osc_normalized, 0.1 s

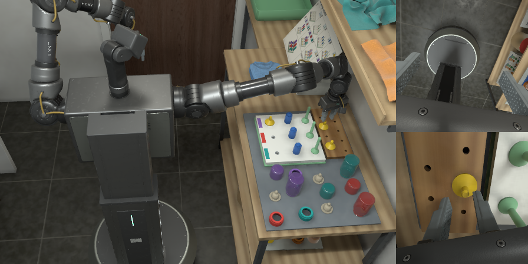R 184 -847 84, 0 0 -100, -25 97 0, 30. L 387 -9 286, 0 0 -100, 0 -100 0, 110. Base. Camera -1014 -150 1458, 64 -7 -76, -9 -100 2

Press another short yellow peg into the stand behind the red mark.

[0.000, 0.000, 0.000, 0.000, 0.000, 0.000, 0.45, 0.000, 0.000, 0.000, 0.000, 0.000, 0.000, -1.00, 0.000, 0.000, 0.000]
